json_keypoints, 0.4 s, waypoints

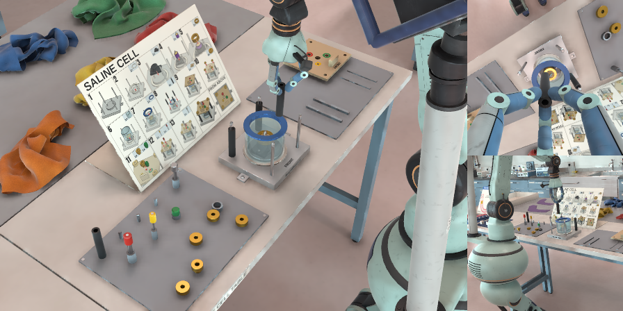R 385 -67 243, 1 1 -100, 84 54 1, 12, tips 0 -14 146, 11 7 146, -12 7 146. Base. Camera -181 870 1100, 43 -57 -70, -80 -60 -1
{"arm": {"points": [383.3, -67.2, 363.5, 371.3, -75.0, 243.3, 397.9, -58.0, 243.7], "thumb": [0.0, -13.8, 145.9], "index": [11.3, 6.5, 146.4], "middle": [-12.5, 7.1, 146.3]}, "base": [0.0, 0.0, 0.000]}

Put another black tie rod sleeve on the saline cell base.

{"arm": {"points": [364.6, -124.7, 343.7, 356.3, -131.5, 223.8, 373.0, -119.6, 223.7], "thumb": [0.0, -2.6, 140.3], "index": [-5.2, -1.2, 137.0], "middle": [3.7, -2.1, 136.6]}, "base": [-0.1, 0.1, 0.000]}
